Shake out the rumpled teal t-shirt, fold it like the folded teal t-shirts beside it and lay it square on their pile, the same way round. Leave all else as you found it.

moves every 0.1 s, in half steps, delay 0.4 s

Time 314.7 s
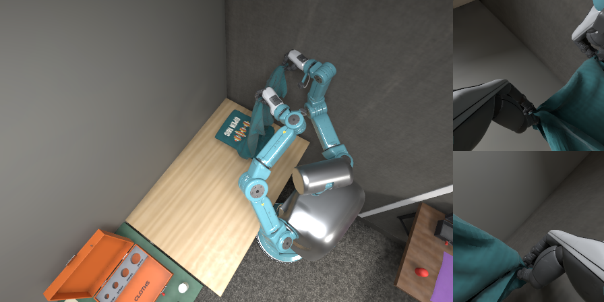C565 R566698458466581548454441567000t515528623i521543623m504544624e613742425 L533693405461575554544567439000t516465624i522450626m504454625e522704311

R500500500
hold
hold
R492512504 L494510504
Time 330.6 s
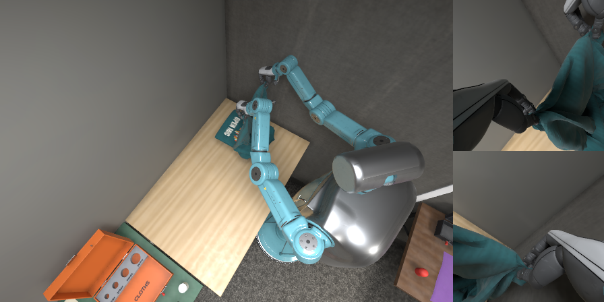C565 R549741469500600500428500570000t515528624i521543623m504544624e613724407 L519739414500600500571500429000t516465624i522451625m504454625e535715327

hold
hold
hold
hold
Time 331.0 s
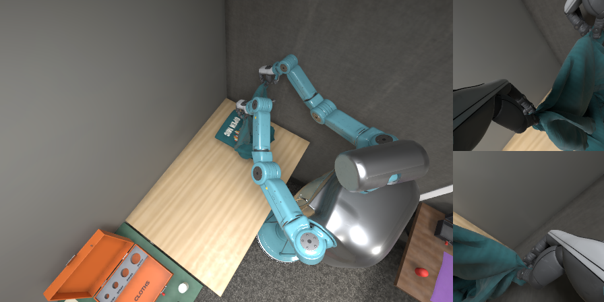C565 R549741469500600500428500570000t515528624i521543623m504544624e613722407 L519739414500600500571500429000t516465624i522451625m504454625e537713327

hold
hold
hold
hold
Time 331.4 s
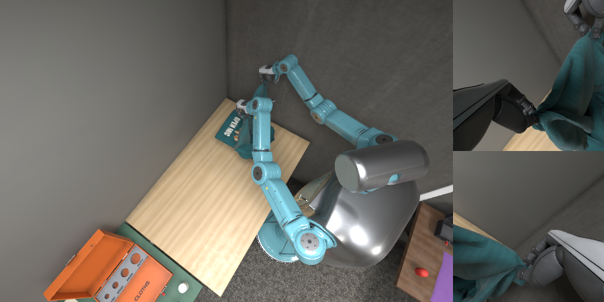C565 R549741469500600500429500570000t515528624i521543623m504544624e613722407 L519738414500600500571500429000t516465624i522451625m504454625e537713327

hold
hold
hold
hold
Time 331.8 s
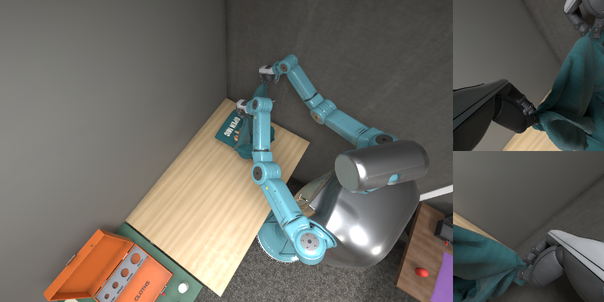C565 R549741469500600500429500570000t515528624i521543623m504544624e613722407 L519738414500600500571500429000t516465624i522451625m504454625e537713327

B493499500
B479496500
B467494500
B465493501
B473495501
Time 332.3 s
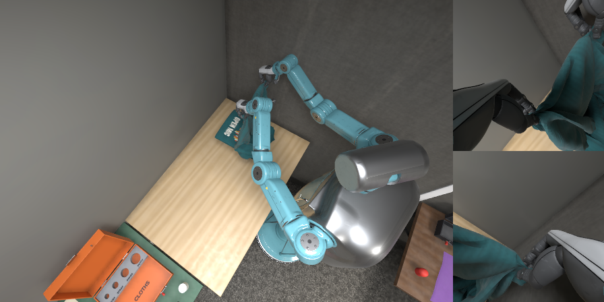C565 R549741469500600500429500570000t515528624i521543623m504544624e613722407 L519738414500600500571500429000t516465624i522451625m504454625e537713327

hold
hold
hold
hold
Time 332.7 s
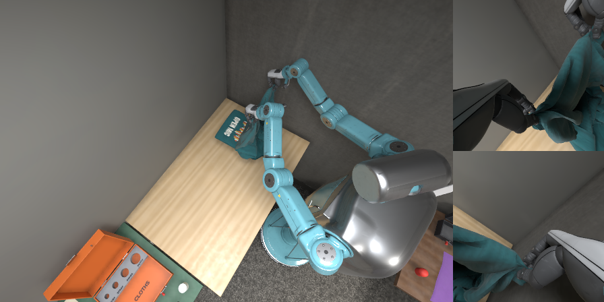C565 R561740460499600501428499570000t515528624i521543623m504544624e623722400 L532737406500600500571500429000t516465624i522451625m504454625e547713321

hold
hold
hold
hold
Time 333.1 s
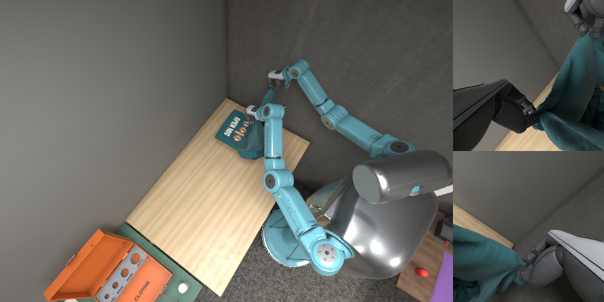C565 R560741461500600500428500570000t515528624i521543623m504544624e625722398 L530739406500600500571500430000t516465624i522451625m504454625e550713319

hold
hold
hold
hold
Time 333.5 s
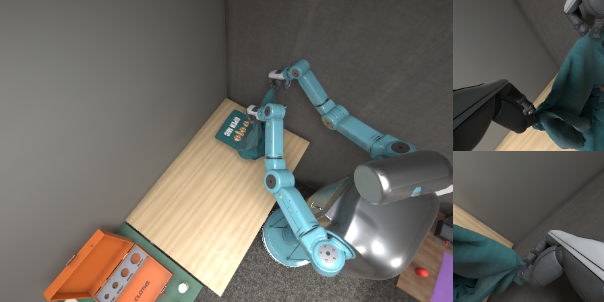C565 R560741461500600500428500570000t515528624i521543623m504544624e625722398 L531738406500600500571500430000t516465624i522451625m504454625e550713319

R506474496 L504472498502502500500e488486499
R514446493502500502500 L510444496502506502500e478470497
R518430491504502502500 L514430495502506504500e476458495
R518432493502502502500 L514432493502506502500e476456495
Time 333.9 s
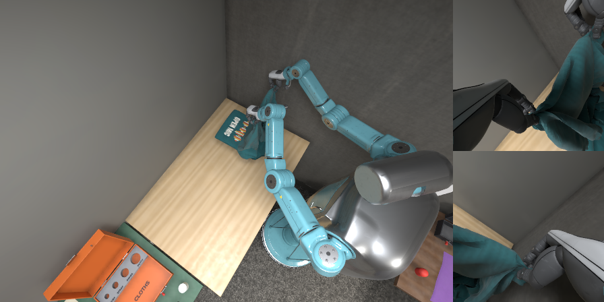C565 R561741460500600500428500570000t515528624i521543623m504544624e625722398 L531738406500600500571500430000t516465624i522451625m504454625e550713319

R516432495502502502500 L512434495504506502500e476454495
R516436493 L510434494504506502500e480454495
R516434491502500502500 L512432495502506502500e486446495
R516434491502500502500 L512432495502506502500e488440495
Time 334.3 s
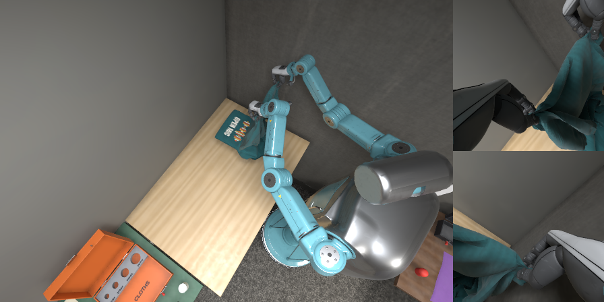C565 R564728459498600502429497570000t515528624i521543623m504544624e626719400 L534725405498600502568503427000t516465624i522451625m504454625e545705318

R516434493502502502500 L512434495502506502500e492440496
R516432493502502502500 L512434495504506502500
R516434493 L512434495504506502500
R516434491502500502500 L512434495502508502500e497430486
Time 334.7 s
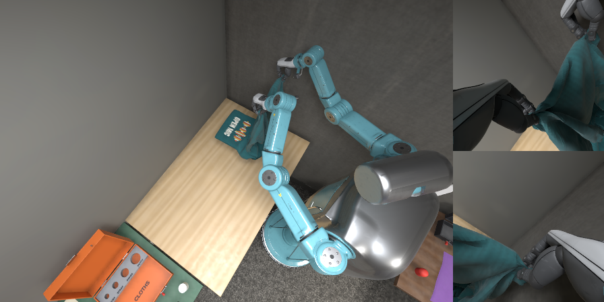C565 R567716457497600504429495571000t515528624i521543623m504544624e626715401 L536713404496600504565506424000t516465624i522450625m504454625e542697317

R518434493502502502500 L512432497502506502500e499418480
R516438493502502502500 L508436494504504502500e503434482
R510462494 L508460496
hold
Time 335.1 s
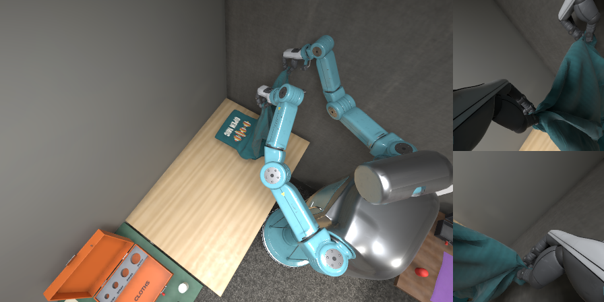C565 R570702456495600505430493571000t515528624i521543623m504544624e626707403 L539699403495600507561508421000t516465624i522450625m504454625e541687317

hold
hold
hold
R500498498
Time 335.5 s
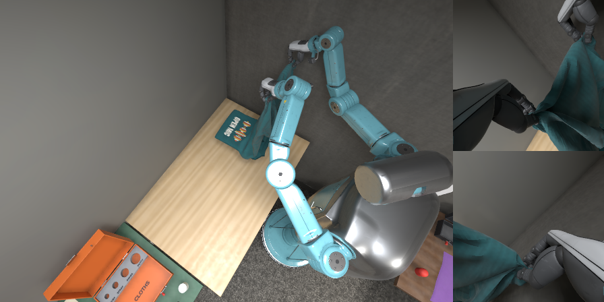C565 R573691455494600506431491572000t515528624i521543623m504544624e626700404 L540688402493599508559511420000t516465624i522450625m504454625e542673314

hold
hold
hold
hold
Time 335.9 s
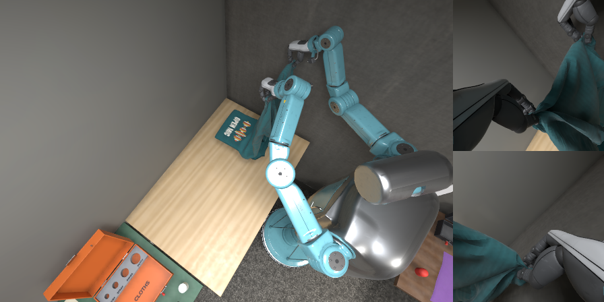C565 R573691455494600506431491572000t515528624i521543623m504544624e626700404 L540688402493599508559511420000t516465624i522450625m504454625e542673314

hold
hold
hold
hold
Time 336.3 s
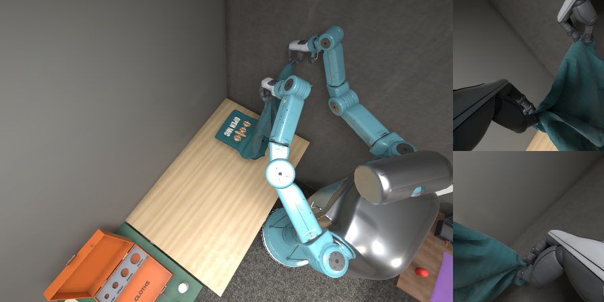C565 R573691455494600506431491572000t515528624i521543623m504544624e626700404 L540688402493599508559511420000t516465624i522450625m504454625e542673314

hold
hold
hold
hold
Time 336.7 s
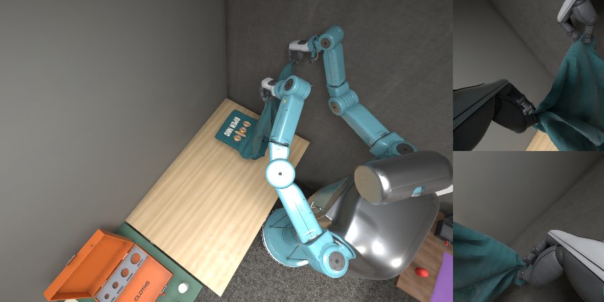C565 R573691455494600506431491572000t515528624i521543623m504544624e626700404 L540688402493599508559511420000t516465624i522450625m504454625e542673314

hold
hold
hold
R500494500 L500494500
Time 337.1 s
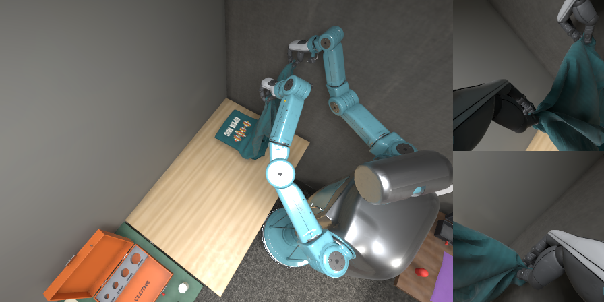C565 R573691455494600506431491572000t515528624i521543623m504544624e626700404 L540688402493599508559511420000t516465624i522450625m504454625e542673314

R500482500e500484498 L500482500e506498506
R500466500e502466496 L502466498e510490508
R502452498e502452496 L502454498e514478509
R502446498e500446496 L502446498e520468509
R500448500e500448496 L500450500e518466507
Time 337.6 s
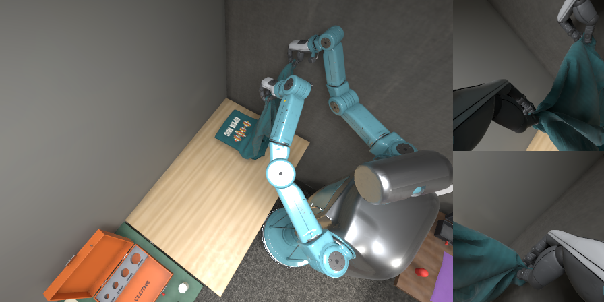C565 R573690455494600506431491572000t515528624i521543623m504544624e626699404 L540687403493599508559511420000t516465624i522450625m504454625e543673314

R500458502e500456496 L500458502e514470505
R500460502e502460496 L498460502e510470504
R500460500e502458498 L500460500e510470504
R500466500e502466498 L500468500e508478504
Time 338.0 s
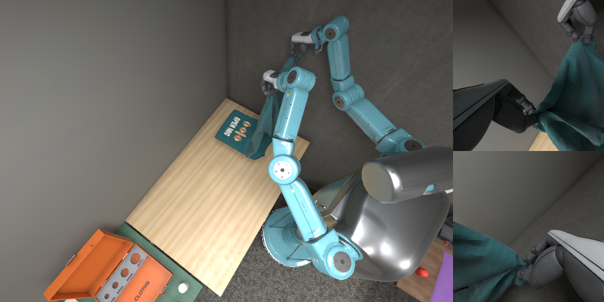C565 R573680454494600506431491572000t515528624i521543623m504544624e626690403 L541677402494599509559511420000t516465624i522450625m504454625e545668316

R500482500e502480498 L500480500e508492506
Le506502504
hold
hold
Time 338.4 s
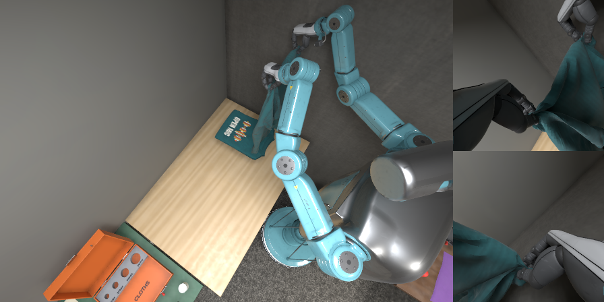C565 R573671455494600506431491572000t515528624i521543623m504544624e626680402 L540668402494599509559511420000t516465624i522450625m504454625e548662317

L500498500
hold
R500498500
hold
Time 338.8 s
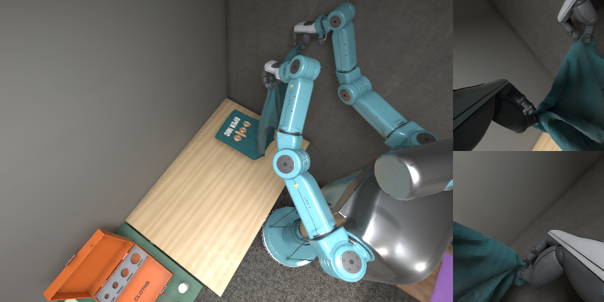C565 R573670455494600506431491572000t515528624i521543623m504544624e626678402 L540667402493599508559511420000t516465624i522450625m504454625e549661318

hold
hold
hold
hold
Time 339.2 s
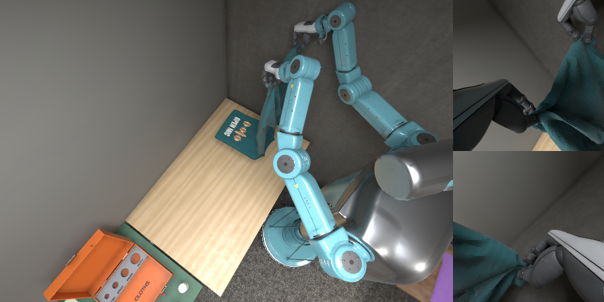C565 R573670455494600506431491572000t515528624i521543623m504544624e626678402 L540667402493599508559511420000t516465624i522450625m504454625e549661318

hold
hold
hold
hold
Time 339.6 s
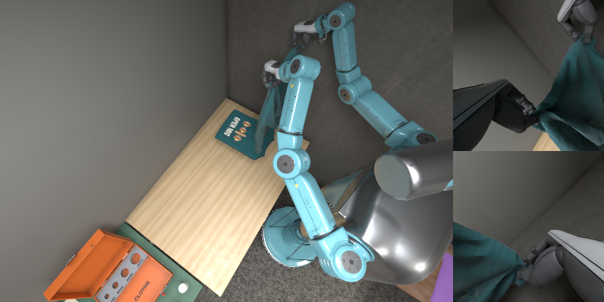C565 R573670455494600506431491572000t515528624i521543623m504544624e626678402 L540667402493599508559511420000t516465624i522450625m504454625e549661318

hold
hold
hold
hold
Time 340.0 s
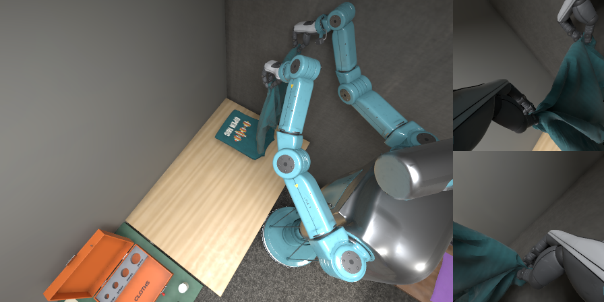C565 R573670455494600506431491572000t515528624i521543623m504544624e626678402 L540667402493599508559511420000t516465624i522450625m504454625e549661318

hold
hold
hold
hold
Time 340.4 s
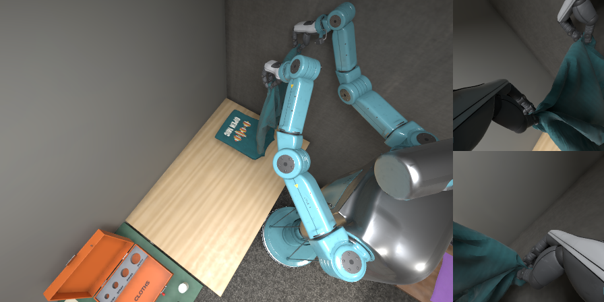C565 R573670455494600506431491572000t515528624i521543623m504544624e626678402 L540667402493599508559511420000t516465624i522450625m504454625e549661318

hold
hold
hold
hold
hold
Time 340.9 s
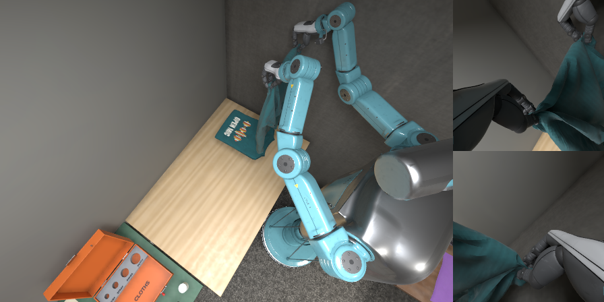C565 R573670455494600506431491572000t515528624i521543623m504544624e626678402 L540667402493599508559511420000t516465624i522450625m504454625e549661318

R508502494 L508500494500502500500
R519504489 L519504489502504500500
R523504487500500502500 L523506485e480516493
R521504485 L521508485500502500500e480510491
R519504485 L521506485500502500500e484506493
